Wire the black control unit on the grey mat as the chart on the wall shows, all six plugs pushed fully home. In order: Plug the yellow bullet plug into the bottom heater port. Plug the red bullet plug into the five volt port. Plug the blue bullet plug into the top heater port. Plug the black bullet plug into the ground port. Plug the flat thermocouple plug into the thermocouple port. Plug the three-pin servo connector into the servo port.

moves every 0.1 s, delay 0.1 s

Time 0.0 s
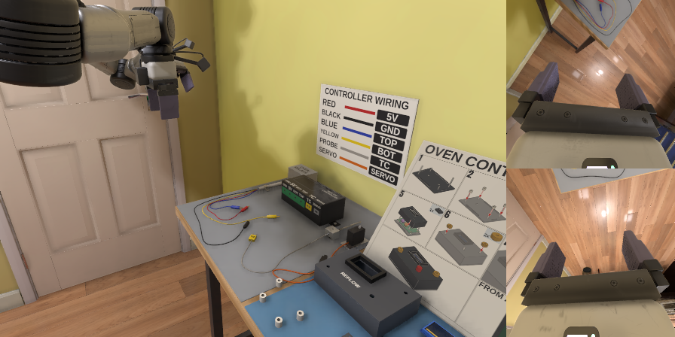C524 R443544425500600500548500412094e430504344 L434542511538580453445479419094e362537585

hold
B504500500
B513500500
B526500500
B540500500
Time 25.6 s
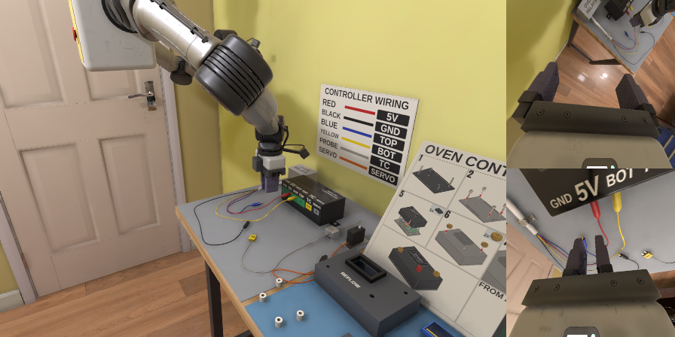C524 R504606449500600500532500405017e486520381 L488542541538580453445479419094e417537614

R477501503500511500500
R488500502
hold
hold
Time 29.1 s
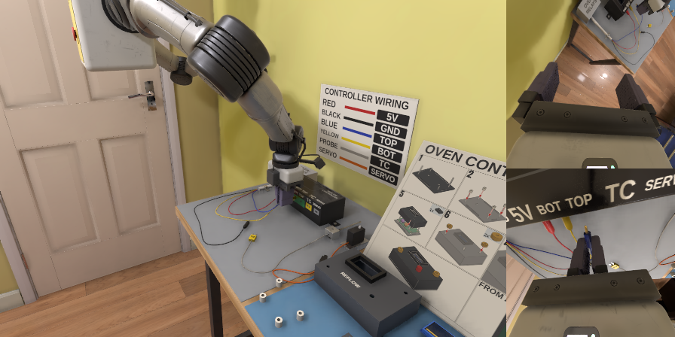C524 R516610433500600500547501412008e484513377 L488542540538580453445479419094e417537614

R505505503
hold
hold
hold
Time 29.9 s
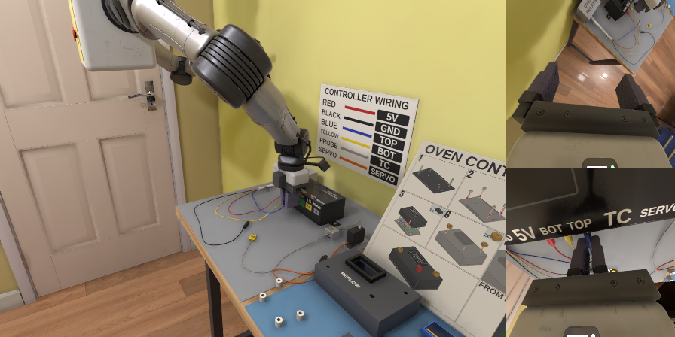C524 R519611435500600500547500412008e485516379 L488542540538580453445479419094e417537614

R505500503
R505500502501500499500
R506499503
R507498504
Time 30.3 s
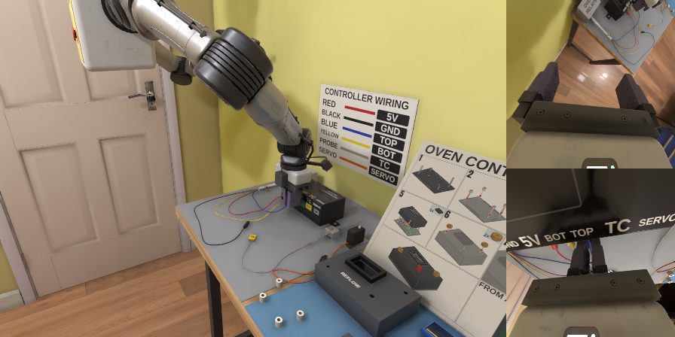C524 R520612436500600500547500412008e486517380 L488542540538580453445479419094e417537614

R506498504
hold
hold
R508498505501500498500e503498502
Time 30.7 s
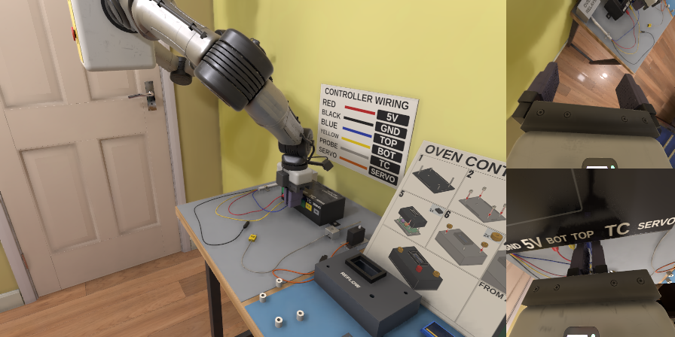C524 R521611436499600500547500412008e486517380 L488542540538580453445479419094e417537614

R511497507502500497500
R513496508502500497500
R513495508502500496500
R514495508
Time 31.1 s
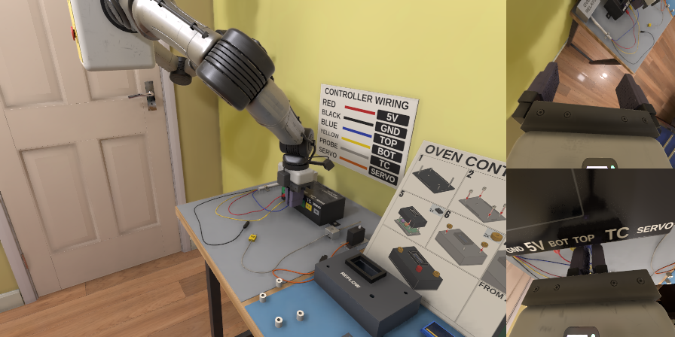C524 R522612437500600500547500412008e487517381 L488542540538580453445479419094e417537614

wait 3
R513496508502500497500
R508497505502500498500
R503499502501500499500
R500500500500500500500
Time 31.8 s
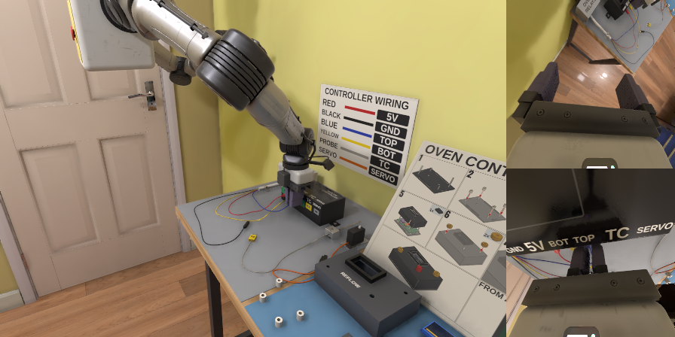C524 R522611437500600500548500412008e487517381 L488542540538580453445479419094e417537614

R498501499
R497501499500500501500
hold
hold
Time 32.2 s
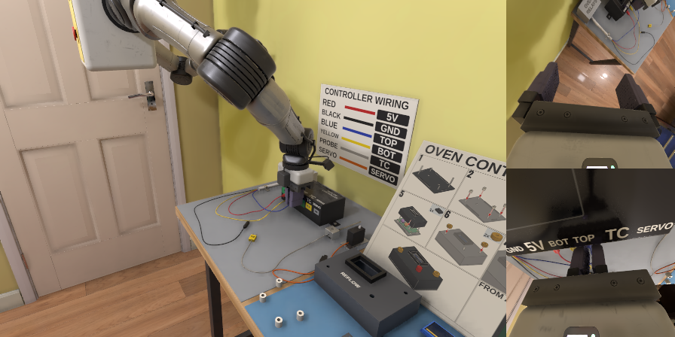C524 R522612437500600500548500412008e487517381 L488542541538580453445479419094e417537614

R499500500500500500510
R501499501500500499509
R502499501
hold
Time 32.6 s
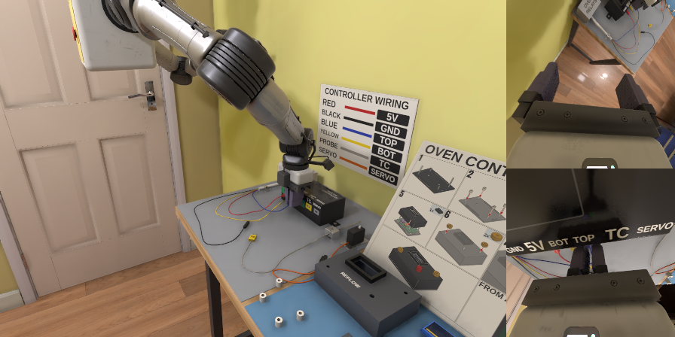C524 R522612437501600500547500412008e487517381 L488542540538580453445479419094e417537614

hold
hold
hold
hold
hold
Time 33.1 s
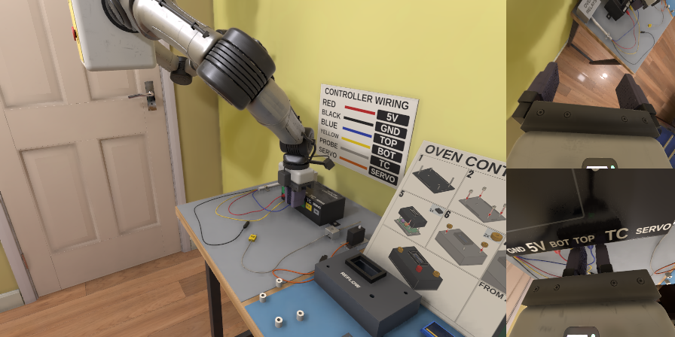C524 R522611437501600500548500412017e487517381 L488542540538580453445479419094e417537614

R498494499
R494488498500499500500
R487488494500493500500
R480492491500487500500
R474496490500484501500
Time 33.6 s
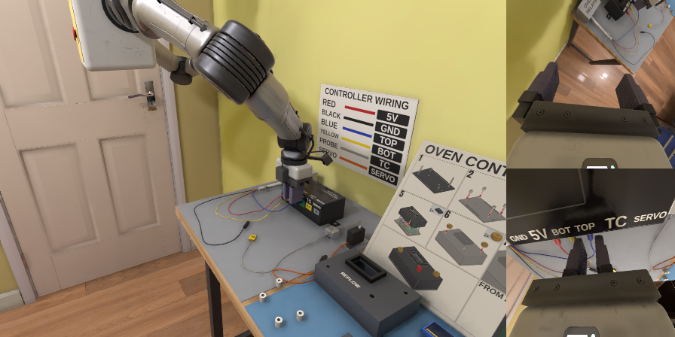C524 R520608436501600500551500414017e486514378 L488542540538580453445479419094e417537614

R472499490500483501500
R472500490500482500500
R472501490500482500500
R472500489500482500500
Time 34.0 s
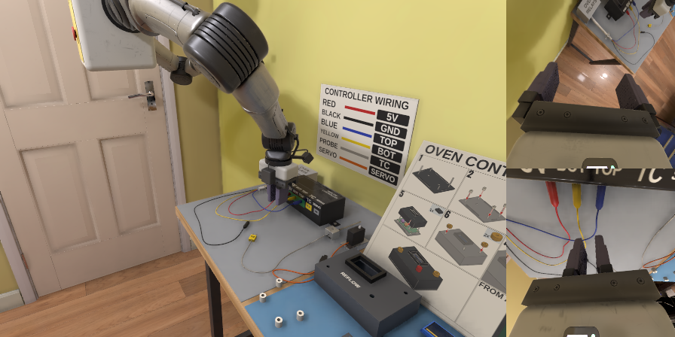C524 R509607432500600500570500429017e483508374 L488542540538580453445479419094e417537614

R471501489500482500500
R472500489500482500500
R473500490500483501500
R477500491500486501500
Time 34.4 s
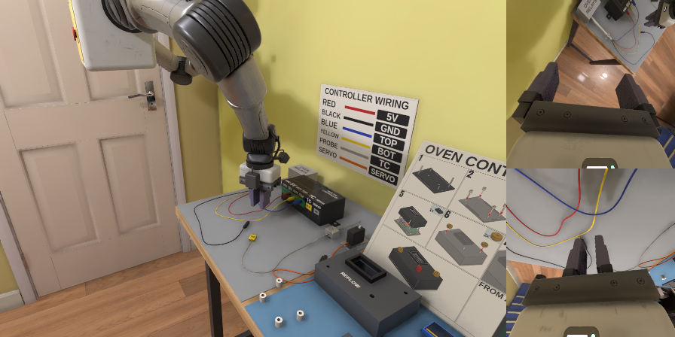C524 R497607427501600500586500450017e480504371 L488542540538580453445479419094e417537614

R481500493500489500500
R489501496500493500500
hold
hold
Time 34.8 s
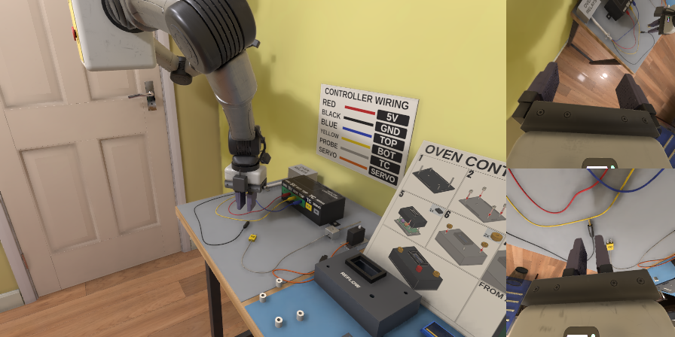C524 R489607425500600500594500465017e478501369 L488542540538580453445479419094e417537614

hold
hold
hold
R499508496500501500500
R497516493500502500500
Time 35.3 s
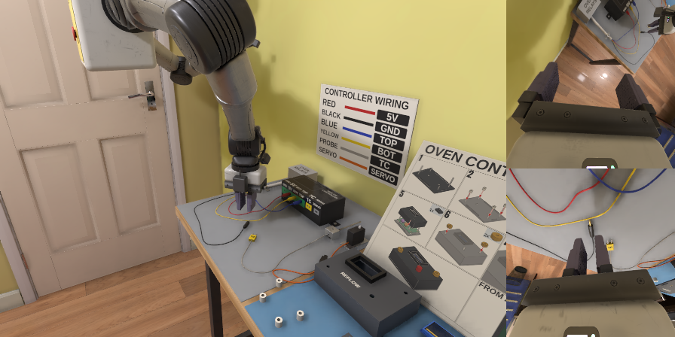C524 R489607425500600500594500465017e478501369 L488542540538580453445479419094e417537614

R496524491499503500500
R496527491499503500500
R498523494
R499516497
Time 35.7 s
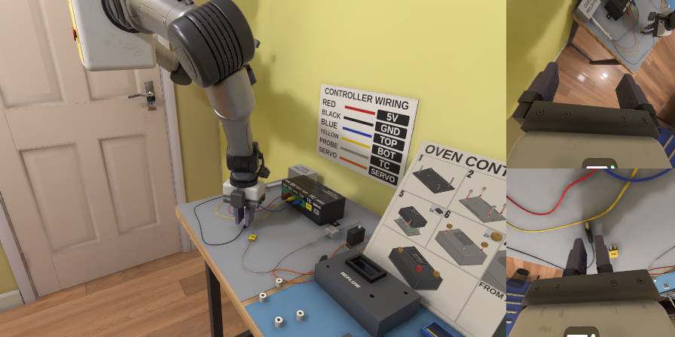C524 R488617421500600500592500461017e478507370 L488542541538580453445479419094e417537614

R501508500
hold
hold
R500499500500500500483
hold
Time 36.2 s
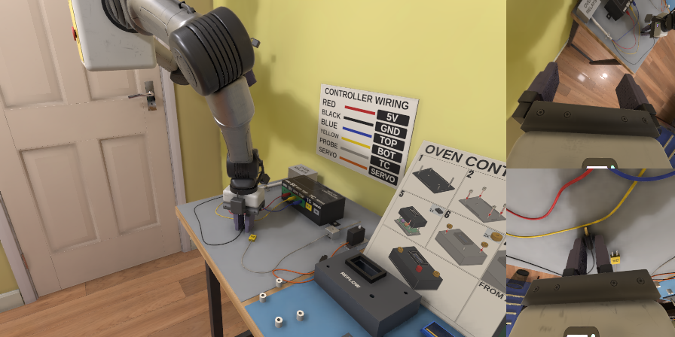C524 R488620421500600500592500461017e478510371 L488542540538580453445479419094e417537614

R500500500
hold
hold
hold
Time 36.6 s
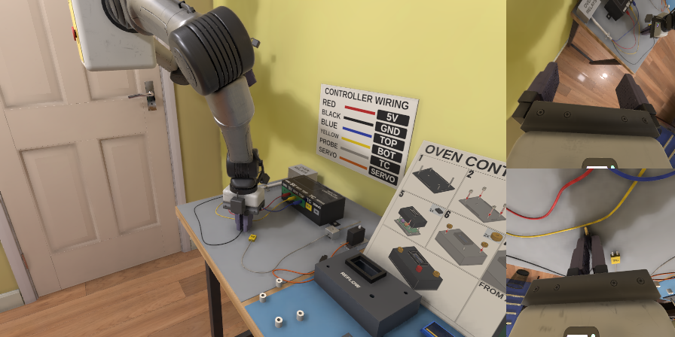C524 R488620421500600500592500461008e478510371 L488542540538580453445479419094e417537614

R500492500500503500500
R501483501500506500500
R505476507500510500500
R509476516500515500500
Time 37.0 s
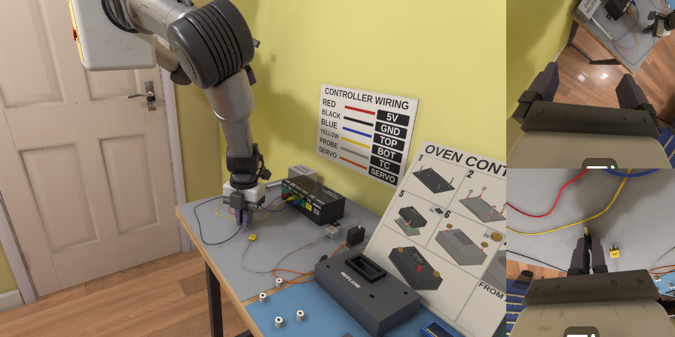C524 R488616421500600500590500456008e478507370 L488542540538580453445479419094e417537614

R514483526500518500500
R518491533501518500500
R521496536501518500500
R521497536500518500500e512522517
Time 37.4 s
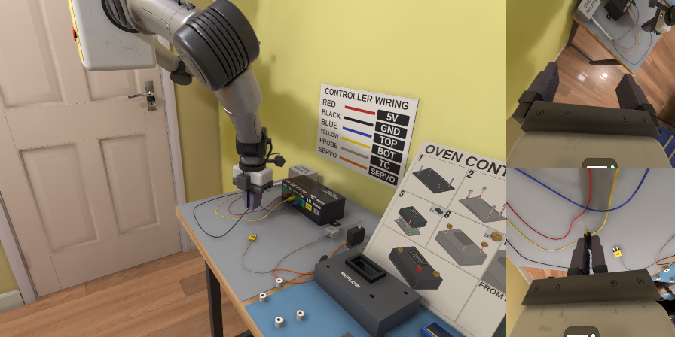C524 R494609432500600500576500435008e480508372 L488542540538580453445479419094e417537614

R521497535500518500500
R520497535500518500500
R519502530500517500500
R516507524500514500500
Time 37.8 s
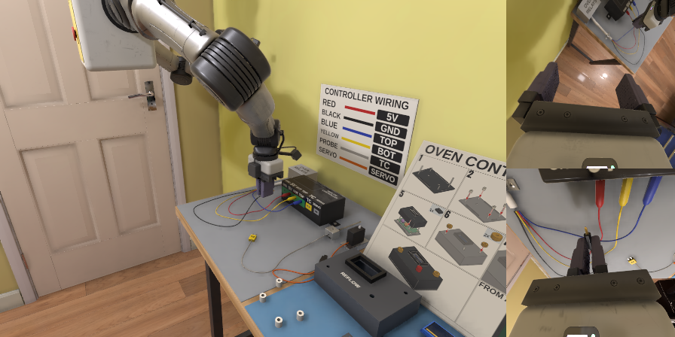C524 R503608447500600500556500417008e484517379 L488542540538580453445479419094e417537614

R513509515500508499500
R510508507500503500500
hold
R502501501
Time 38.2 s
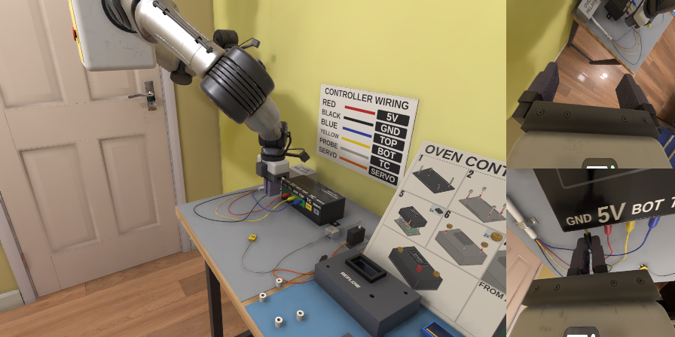C524 R508611452499600500548500412008e487524385 L488542540538580453445479419094e417537614

R500500500500500499500
hold
hold
R502500501
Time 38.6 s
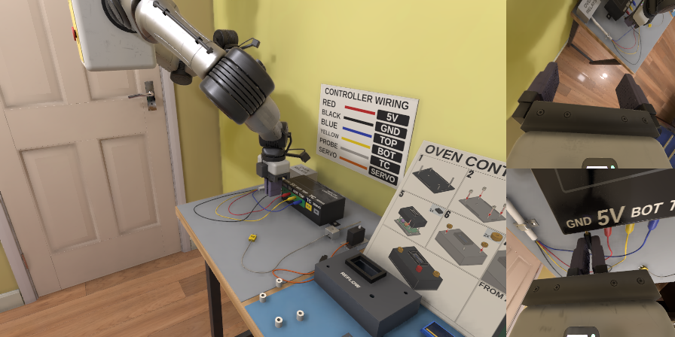C524 R509612452500600500547500412008e487524385 L488542540538580453445479419094e417537614

R505500502
R506500503
R505500503
R504500503
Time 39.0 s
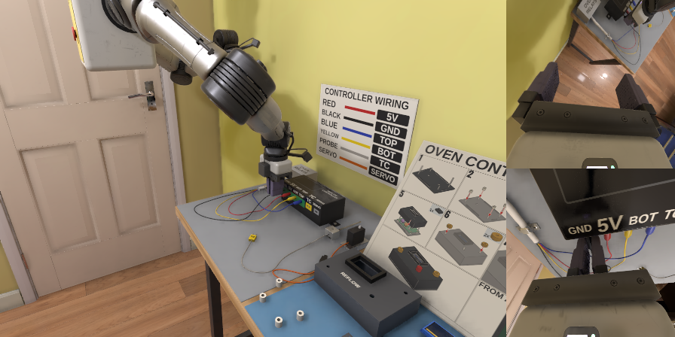C524 R510612453500600500548500412008e487525386 L488542540538580453445479419094e417537614

R505500503
R506499503
R507499504501500499500
R506499503
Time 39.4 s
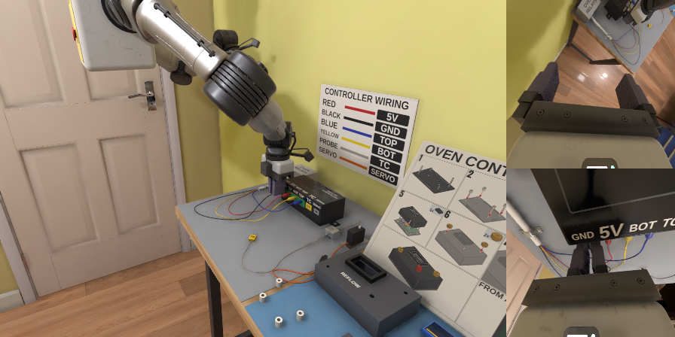C524 R512612454500600500548500412008e488525387 L488542540538580453445479419094e417537614

hold
hold
R507498503
R508498504501500498500
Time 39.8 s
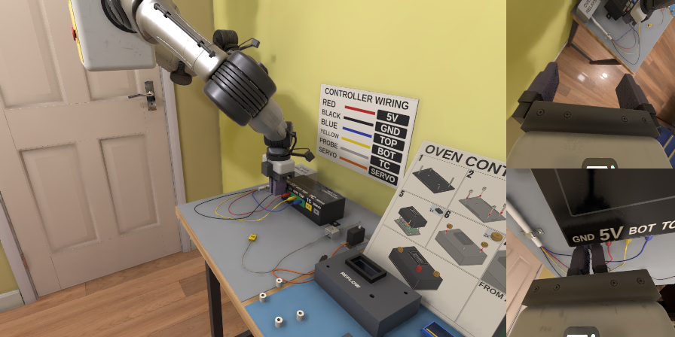C524 R512612454500600500548500412008e488526387 L488542540538580453445479419094e417537614

R510497505
R510496506501500497500
R511496506
R511496506502500497500
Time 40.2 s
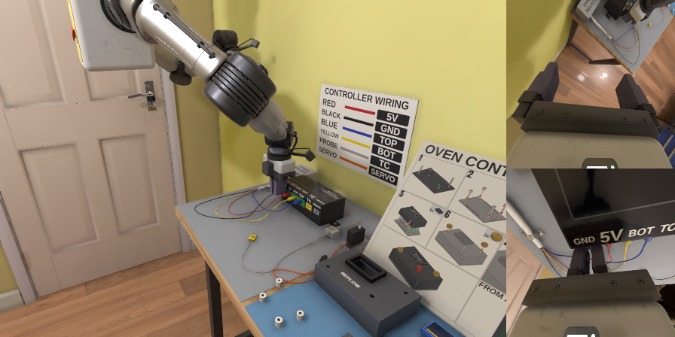C524 R513612455500600500548500412008e488526388 L488542540538580453445479419094e417537614

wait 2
R512496506
hold
R508498504501500498500
R504499502501500499500
R501500500500500499500
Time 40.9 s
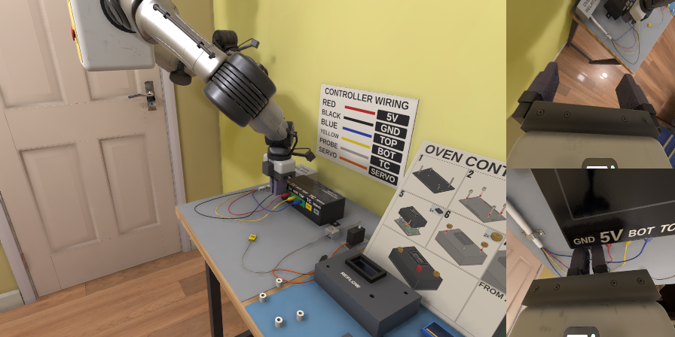C524 R513612455500600500548500412008e488526388 L488542540538580453445479419094e417537614

R499500499500500500500
hold
hold
hold
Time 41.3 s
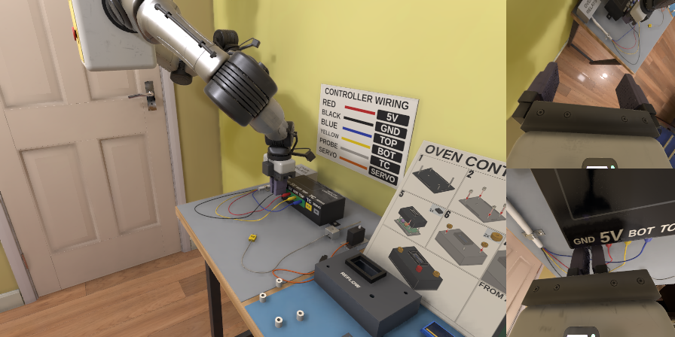C524 R513612455500600500548500412008e488526387 L488542541538580453445479419094e417537614

R501500500500500500510
R502500501500500499509
hold
hold
hold
